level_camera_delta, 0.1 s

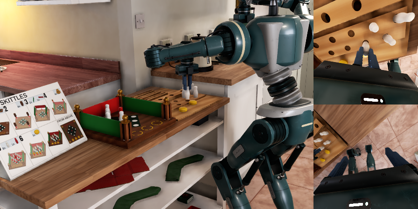R 462 246 1967, 0 100 0, 89 0 46, 110. L 139 475 1799, 0 100 0, 94 0 35, 15. Base. Camera 1295, -1 30 95, 100 4 0

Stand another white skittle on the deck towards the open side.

L497483496500500500494
